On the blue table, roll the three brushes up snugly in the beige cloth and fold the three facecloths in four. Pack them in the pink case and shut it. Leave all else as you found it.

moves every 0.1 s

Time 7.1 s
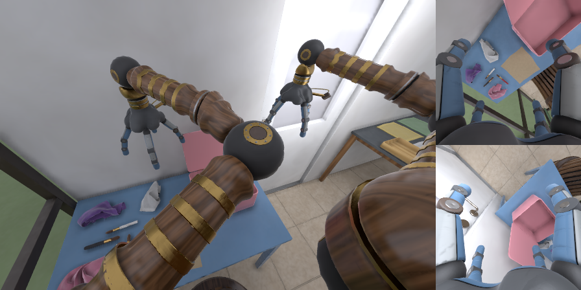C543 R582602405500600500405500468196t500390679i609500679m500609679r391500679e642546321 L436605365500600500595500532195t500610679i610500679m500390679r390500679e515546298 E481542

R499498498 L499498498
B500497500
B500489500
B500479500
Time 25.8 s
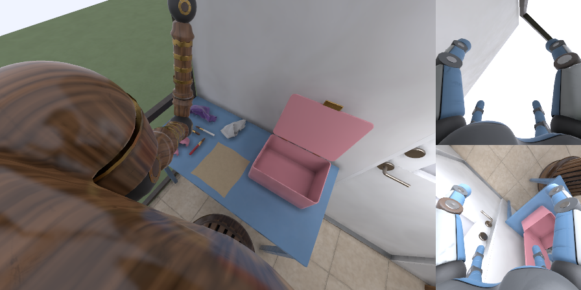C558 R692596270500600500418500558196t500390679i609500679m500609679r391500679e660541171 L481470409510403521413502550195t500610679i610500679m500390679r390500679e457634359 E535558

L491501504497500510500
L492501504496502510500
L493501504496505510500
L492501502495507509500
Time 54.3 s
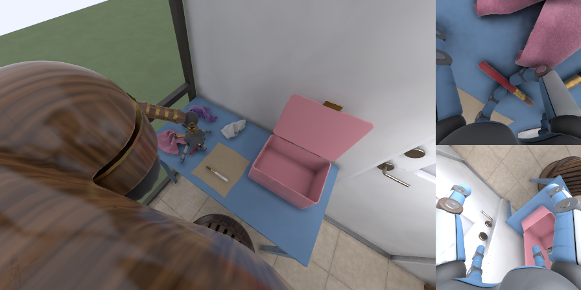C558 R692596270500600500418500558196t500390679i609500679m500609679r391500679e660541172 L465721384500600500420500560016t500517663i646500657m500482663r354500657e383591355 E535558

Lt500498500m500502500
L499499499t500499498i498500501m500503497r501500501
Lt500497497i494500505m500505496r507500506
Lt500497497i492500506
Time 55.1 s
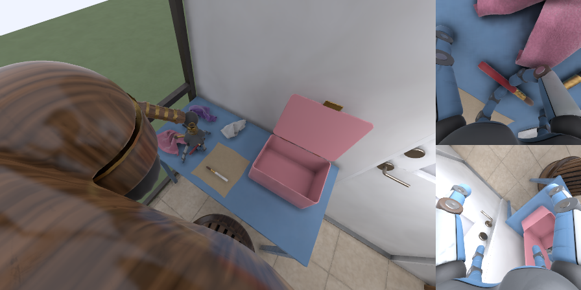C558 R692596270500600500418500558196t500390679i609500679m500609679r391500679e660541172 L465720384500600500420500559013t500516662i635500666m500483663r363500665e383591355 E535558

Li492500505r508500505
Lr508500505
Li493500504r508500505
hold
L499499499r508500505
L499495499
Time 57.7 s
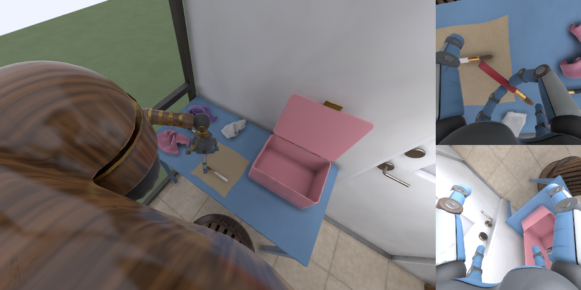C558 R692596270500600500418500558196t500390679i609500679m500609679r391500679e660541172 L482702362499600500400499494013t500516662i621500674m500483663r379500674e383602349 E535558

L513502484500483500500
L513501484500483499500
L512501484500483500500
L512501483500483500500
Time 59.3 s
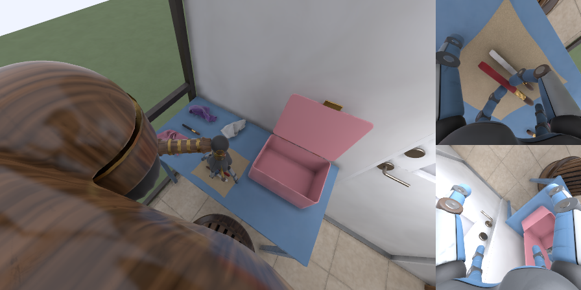C558 R692596270500600500418500558196t500390679i609500679m500609679r391500679e660541172 L501711339500600500442500419013t500516662i621500674m500483663r379500674e397638331 E535558

L499511500
L499505500
L499500500500500500500
hold
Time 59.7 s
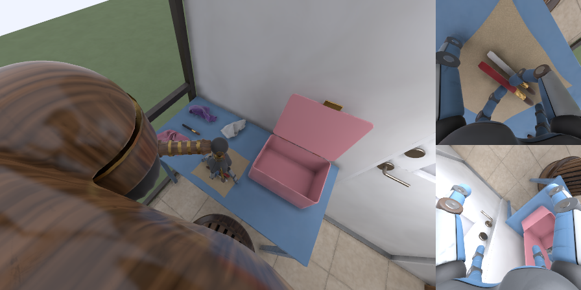C558 R692596270500600500418500558196t500390679i609500679m500609679r391500679e660541172 L501714339500600500442500419013t500516662i621500674m500483663r379500674e397638330 E535558

hold
L499500499
L499502499
L499504500
L499503500
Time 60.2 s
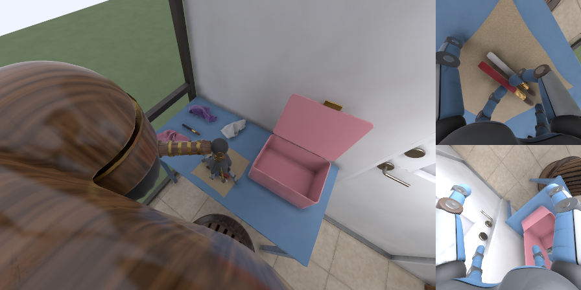C558 R692596270500600500418500558196t500390679i609500679m500609679r391500679e660541172 L501716339500600500442500419013t500516662i621500674m500483663r379500674e398638330 E535558

L499501500500499500500
hold
L498499499
hold
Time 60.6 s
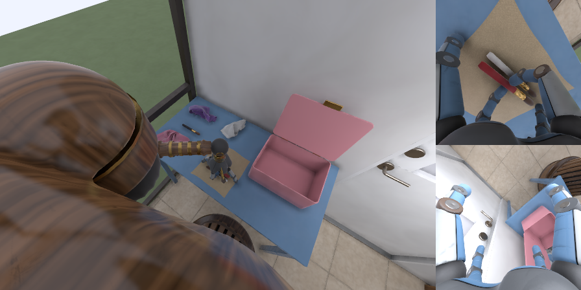C558 R692596270500600500418500558196t500390679i609500679m500609679r391500679e660541172 L501716339500600500443500418013t500516662i621500674m500483663r379500674e398638330 E535558

Lt500498499m500504498
L499499500t500499499m500501499
Lt500501500m500499500
Lt500501500m500499500
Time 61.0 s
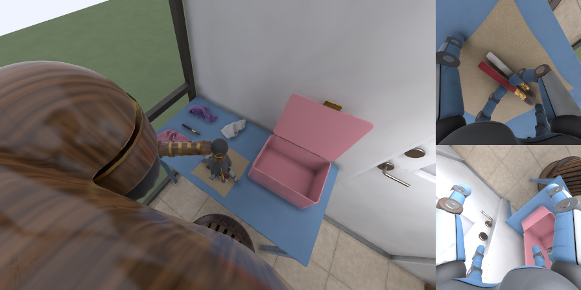C558 R692596270500600500418500558196t500390679i609500679m500609679r391500679e660541172 L501717339500600500443500418015t500516663i621500674m500482663r379500674e398638330 E535558

Lt500502500m500498500
hold
hold
Lt500501500i512500493r488500493
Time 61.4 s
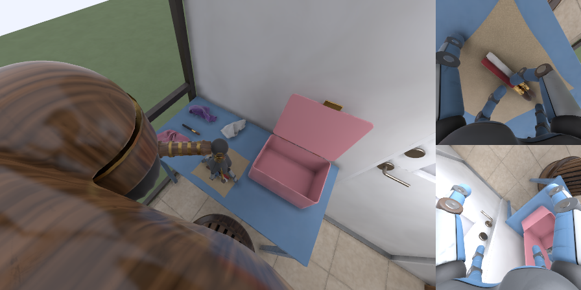C558 R692596270500600500418500558196t500390679i609500679m500609679r391500679e660541172 L501717339500600500443500418018t500518663i621500674m500481663r379500674e398638330 E535558

Li516500490r482500489
Li516500489r482500488
Li513500491r488500491
Li509500493r492500494
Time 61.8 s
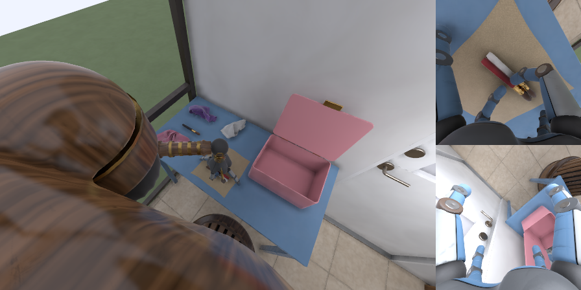C558 R692596270500600500418500558196t500390679i609500679m500609679r391500679e660541172 L501717339500600500443500418019t500519663i637500664m500480663r361500663e398638330 E535558

Li506500495
Lr498500498
Li505500496
L499497500t500503500m500498500r497500497
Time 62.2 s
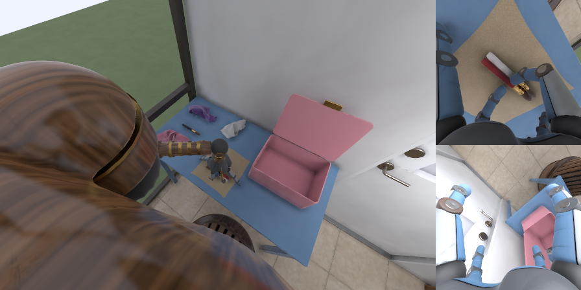C558 R692596270500600500418500558196t500390679i609500679m500609679r391500679e660541172 L501717339500600500443500418019t500519663i643500660m500480663r357500660e398638330 E535558

L499492500t500506500i503500497m500495500
L499486500
L499483500
L499483499r496500496
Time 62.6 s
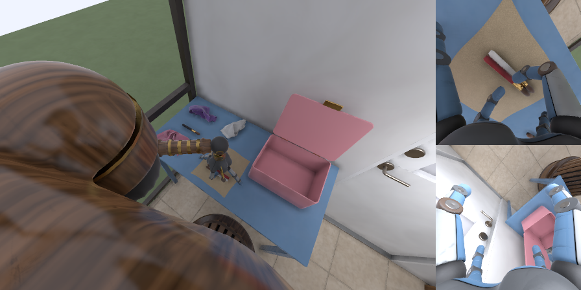C558 R692596270500600500418500558196t500390679i609500679m500609679r391500679e660541172 L501713339500600500443500418029t500524663i646500658m500476663r357500660e397638331 E535558

L499483499
L499484500r496500496
L499490500r497500497
hold
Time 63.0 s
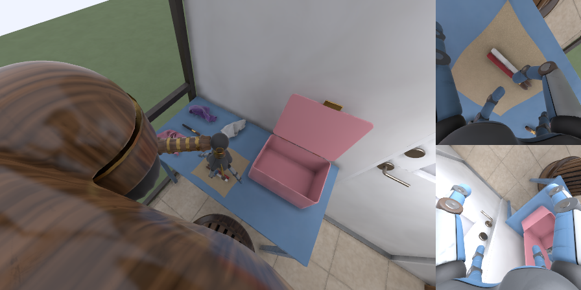C558 R692596270500600500418500558196t500390679i609500679m500609679r391500679e660541172 L501706339500600500443500418030t500525663i646500658m500476663r357500660e397637332 E535558

hold
Lr497500497
L497498502
L490494515
L483490530r497500497
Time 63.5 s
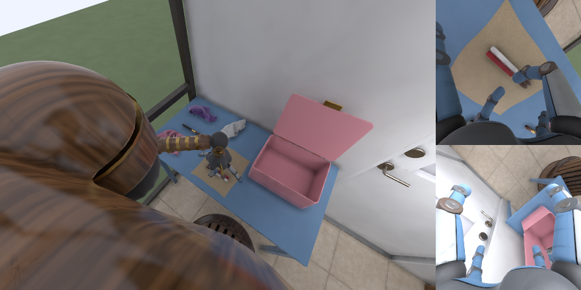C558 R692596270500600500418500558196t500390679i609500679m500609679r391500679e660541172 L500705342500600500442500418030t500525663i646500658m500476663r359500662e396636332 E535558

L479489537
L479489537r497500497
L479488536r497500497
L480488536r497500497
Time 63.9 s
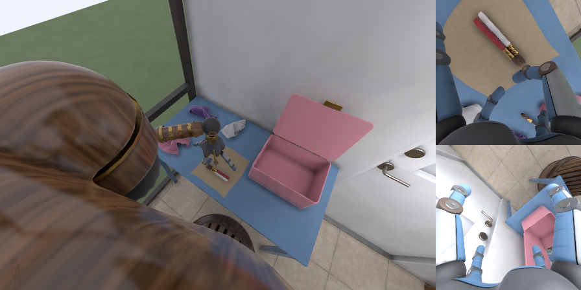C558 R692596270500600500418500558196t500390679i609500679m500609679r391500679e660541172 L491700358500600499442499418030t500525663i646500658m500476663r361500663e390628334 E535558

L480488536r493500494
L480489536
L478492535r493500493
L476494535500501500500r497500497
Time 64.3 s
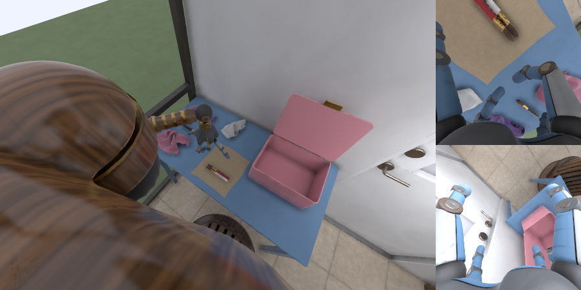C558 R692596270500600500418500558196t500390679i609500679m500609679r391500679e660541172 L483696374500600499442499418030t500525663i646500658m500476663r355500659e385622336 E535558

L476496534
L475498534
L474499534r496500496
L475499534
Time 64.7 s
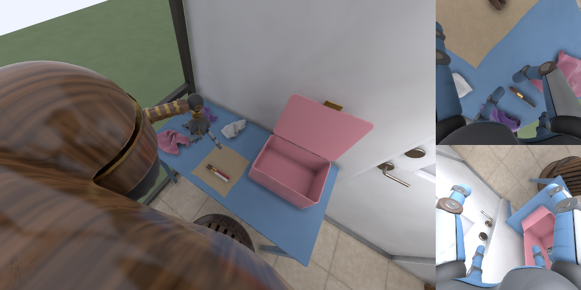C558 R692596270500600500418500558196t500390679i609500679m500609679r391500679e660541172 L474696387500600499442499419030t500525663i646500658m500476663r357500660e382617337 E535558

L475499534
L475499534
L475498534e500490508
L475498534e500490509
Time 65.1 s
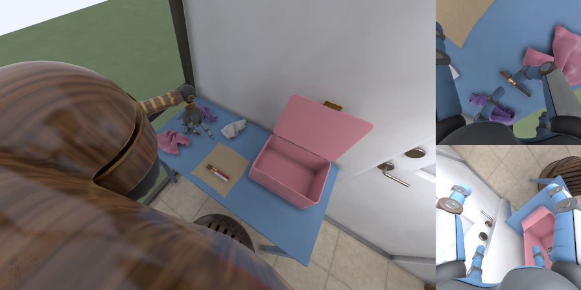C558 R692596270500600500418500558196t500390679i609500679m500609679r391500679e660541172 L462696405500600499442499419030t500525663i646500658m500476663r357500660e381613340 E535558

L475498534e502492509
L477500532e504494509
L481504526e505497507
L487511517e506503505
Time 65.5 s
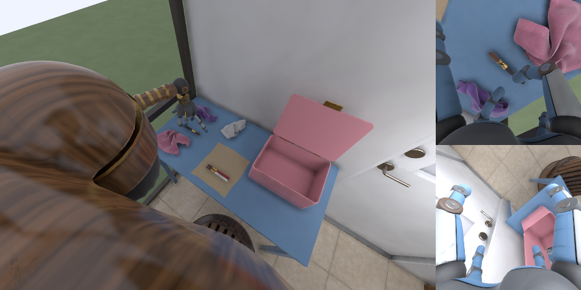C558 R692596270500600500418500558196t500390679i609500679m500609679r391500679e660541171 L453697418500600499442499419030t500525663i646500658m500476663r357500660e382609343 E535558

L493518508e507508502
L498522501e508512499
L500524499e509513499
L500524498e508512499
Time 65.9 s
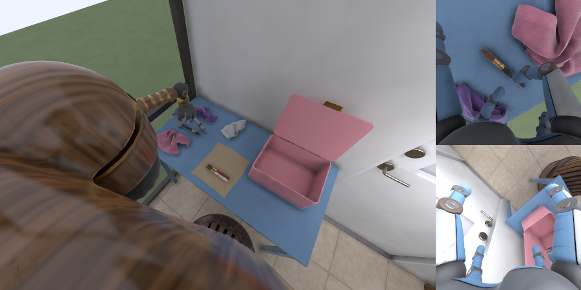C558 R692596270500600500418500558196t500390679i609500679m500609679r391500679e660541171 L450707421500600499442499419030t500525663i646500658m500476663r357500660e385613343 E535558

L499513499
L499503499
hold
hold
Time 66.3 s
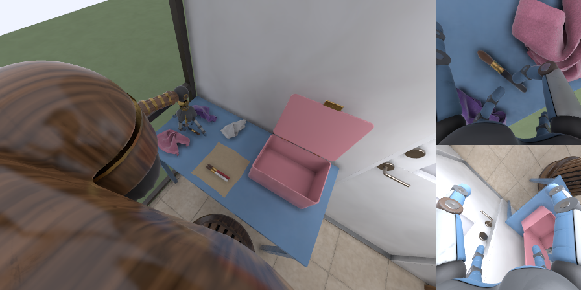C558 R692596270500600500418500558196t500390679i609500679m500609679r391500679e660541171 L450711421500600499442499419030t500525663i646500658m500476663r357500660e386615343 E535558

L500503499
L500508499
L500509499
L499509500
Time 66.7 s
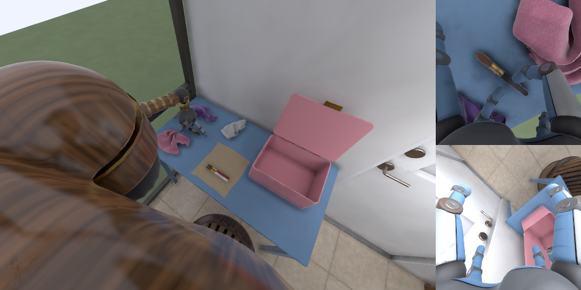C558 R692596270500600500418500558196t500390679i609500679m500609679r391500679e660541171 L450715421500600499442499419030t500525663i646500658m500476663r357500660e387616343 E535558

L499509500
L499509499
L500509499
L500508499
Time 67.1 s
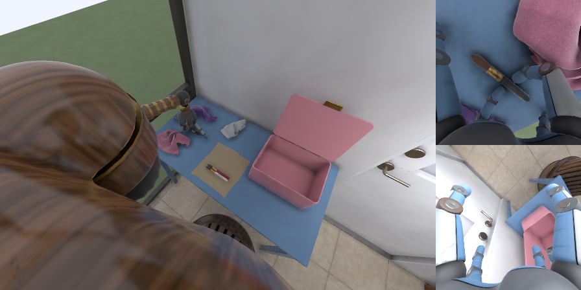C558 R692596270500600500418500558196t500390679i609500679m500609679r391500679e660541171 L450720421500600499442499419030t500525663i646500658m500476663r357500660e388618342 E535558

L500504499
hold
hold
Lt500497500m500503500r497500497
Lt500495500m500505500
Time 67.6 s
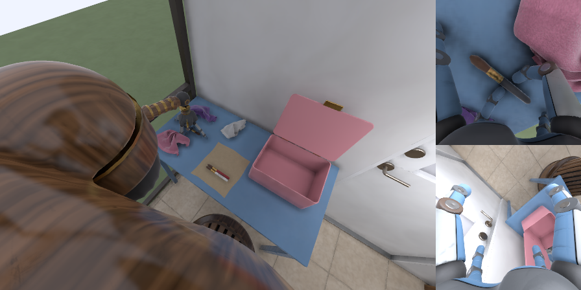C558 R692596270500600500418500558196t500390679i609500679m500609679r391500679e660541171 L450721421500600499442499419028t500524663i646500658m500476663r357500660e389619342 E535558

Lt500495500m500505500r497500497
Lt500495500m500505500
Lt500495500m500505500
Lt500495500m500505500
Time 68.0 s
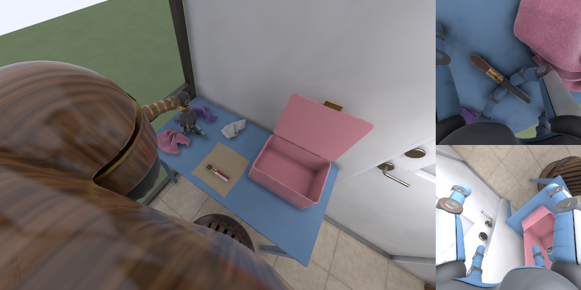C558 R692596270500600500418500558196t500390679i609500679m500609679r391500679e660541171 L450720421500600499442499419016t500518663i646500658m500482663r358500661e389619342 E535558

Lt500499499m500502498r497500497
Lt500498497i494500505m500505496r500500499
Li492500506m500505495r504500503
Lt500496497i492500506m500506496r505500504
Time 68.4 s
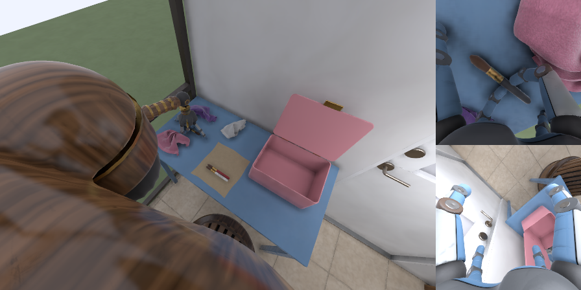C558 R692596270500600500418500558196t500390679i609500679m500609679r391500679e660541171 L450721421500600499442499419015t500517663i641500662m500483663r362500664e389619342 E535558

Lt500496498i492500506r504500503
Li492500506m500505497r504500503
Li492500505
Li492500505
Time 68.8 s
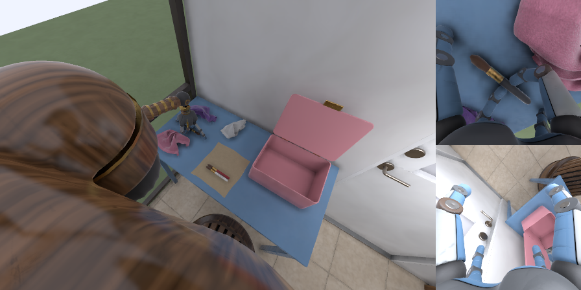C558 R692596270500600500418500558196t500390679i609500679m500609679r391500679e660541172 L450720421499600500442500419015t500517663i635500666m500483662r365500667e389619342 E535558

Li492500505r502500502
hold
hold
L499497499i492500505
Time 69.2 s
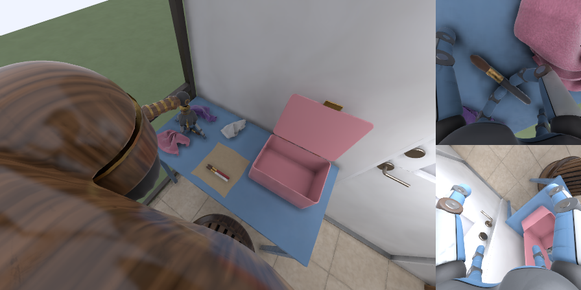C558 R692596270500600500418500558196t500390679i609500679m500609679r391500679e660541172 L450720421500600499442499419015t500517663i633500667m500483662r364500666e389619342 E535558

L499493499
L499491500i493500504r504500502
L499490500i493500504r503500502
L499490499r504500502
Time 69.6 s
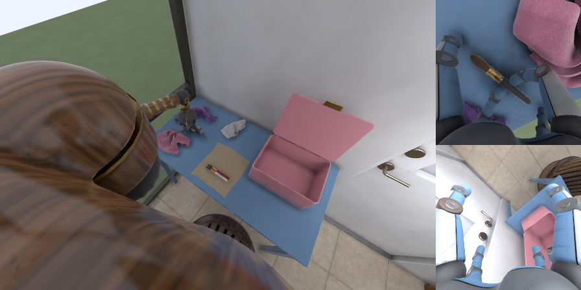C558 R692596270500600500418500558196t500390679i609500679m500609679r391500679e660541171 L450717421500600499442499419015t500517663i623500673m500483662r369500670e388618342 E535558

L500490499r505500503e499495503
L500489499
L499489499m500505498r504500502
L499490500
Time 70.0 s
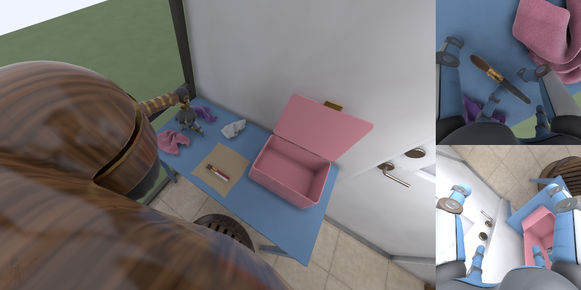C558 R692596270500600500418500558196t500390679i609500679m500609679r391500679e660541171 L450713421500600499442499419015t500517663i621500674m500482663r375500673e386616343 E535558

L501489498r503500502
L508486490r503500501
L514483482
L517481478
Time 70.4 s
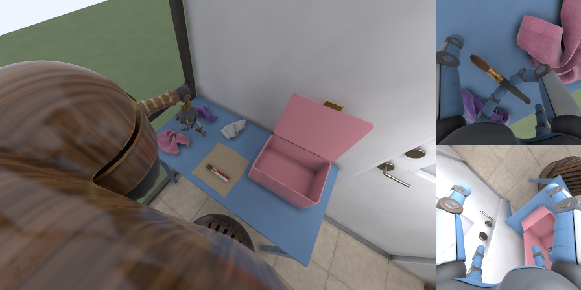C558 R692596270500600500418500558196t500390679i609500679m500609679r391500679e660541171 L454707416500600500442500419015t500517663i621500674m500482663r379500674e384615341 E535558

L518481478e498498499
L518481479e499498501
L518483478
L518488473
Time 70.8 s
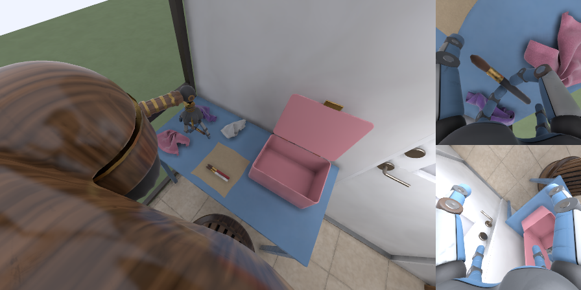C558 R692596270500600500418500558196t500390679i609500679m500609679r391500679e660541172 L463699406500600500442500419015t500517663i621500674m500482663r379500674e383614340 E535558

L519494468
L519499464m500506496e501509493
L519501461e501510492
L519502461e503511492
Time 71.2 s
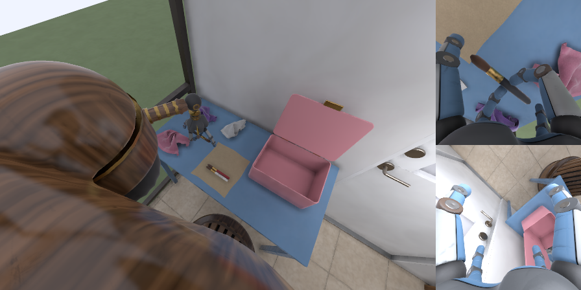C558 R692596270500600500418500558196t500390679i609500679m500609679r391500679e660541172 L471699390500600500442500419015t500517663i621500674m500483663r379500674e382617337 E535558

L519502461e504512492
L520502461e505513493
L519502461e506513494
L519501461e507513495
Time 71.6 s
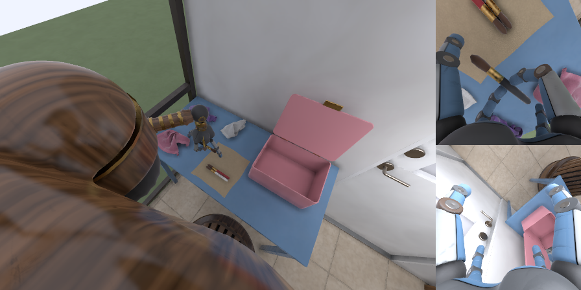C558 R692596270500600500418500558196t500390679i609500679m500609679r391500679e660541172 L480701373500600500442500419015t500517663i621500674m500483663r379500674e383623333 E535558

L519501461e508514495
L519502461e509514495
L519502461
L519502461e511512499
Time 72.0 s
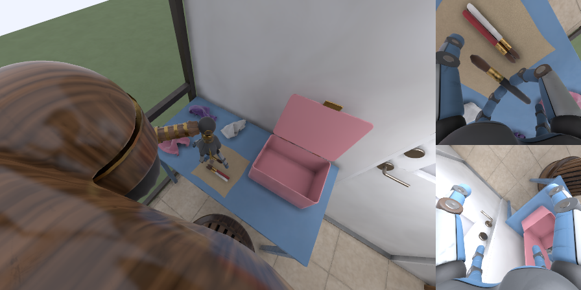C558 R692596270500600500418500558196t500390679i609500679m500609679r391500679e660541172 L489702356500600500442500419015t500517663i621500674m500483663r379500674e387628331 E535558

L519502461e510501513
L519502461e513502514
L517502464e515510505
L510507477e510510499
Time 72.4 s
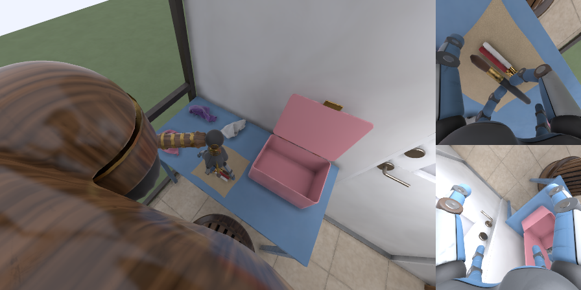C558 R692596270500600500418500558196t500390679i609500679m500609679r391500679e660541172 L497704340500600500442500419015t500517663i621500674m500483663r379500674e392631334 E535558

L503512492
L499515499
L498515500
L499515500
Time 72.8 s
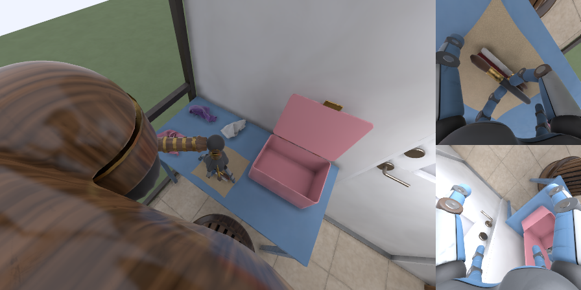C558 R692596270500600500418500558196t500390679i609500679m500609679r391500679e660541172 L497711339500600499442499419015t500517663i621500674m500483663r379500674e393632333 E535558

L499513500
L499507500
L499502500
L499499500500499500500
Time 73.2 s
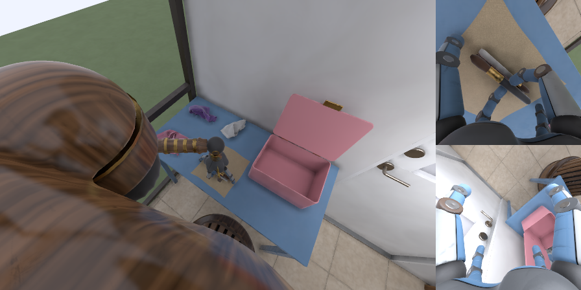C558 R692596270500600500418500558196t500390679i609500679m500609679r391500679e660541172 L497714339500600499442499419015t500517663i621500674m500483663r379500674e393633332 E535558

hold
hold
L499501499
L499503499
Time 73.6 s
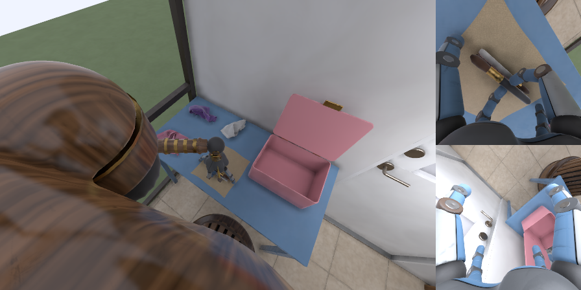C558 R692596270500600500418500558196t500390679i609500679m500609679r391500679e660541172 L497715339500600499442499418015t500517663i621500674m500483663r379500674e394633332 E535558

L499503500
L499503500
hold
hold
